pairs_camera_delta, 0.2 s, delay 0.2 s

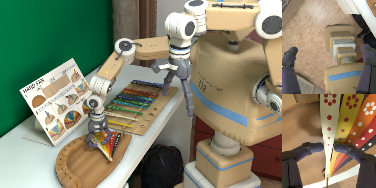R -185 232 1560, 0 89 46, 86 -24 45, 17, tips 0 -18 130, 0 17 130. L 109 23 1067, 0 89 46, -44 -41 80, 126, tips 0 75 146, 0 -74 147. Base. Camera 1678, 0 -89 -46

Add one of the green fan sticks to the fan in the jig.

R: position x=+2 y=-12 z=+0 rotation rx=+0.0 ry=+1.6 rz=+0.8 grip=+1 thumb thumb_x=+0 thumb_y=+0 thumb_z=+0 index index_x=+0 index_y=+0 index_z=+0 | L: position x=+0 y=+0 z=+0 rotation rx=+0.0 ry=+0.0 rz=+0.1 | base forward=+0 left=+0 turn_left=+0.0
